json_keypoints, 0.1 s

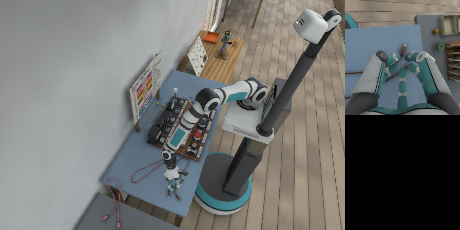R 318 534 875, -38 37 -85, 84 52 -15, 27, tips 0 -22 147, 20 -7 146, 13 18 147, -12 17 147, -21 -7 146. Base. Camera 182 1066 2196, 22 -62 -76, -93 -38 4
{"arm": {"points": [363.3, 490.1, 977.3, 297.8, 521.6, 878.9, 337.4, 546.3, 871.8], "thumb": [0.0, -21.8, 146.9], "index": [20.3, -6.6, 146.5], "middle": [12.7, 17.6, 146.6], "ring": [-12.5, 17.4, 146.9], "little": [-20.6, -6.6, 146.5]}, "base": [0.0, 0.0, 0.000]}

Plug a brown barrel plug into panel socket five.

{"arm": {"points": [380.6, 469.5, 967.2, 315.3, 520.3, 877.2, 358.2, 538.3, 868.6], "thumb": [0.0, -21.9, 146.9], "index": [20.9, -6.4, 146.7], "middle": [12.6, 17.7, 146.6], "ring": [-12.5, 17.5, 146.8], "little": [-20.7, -6.5, 146.4]}}
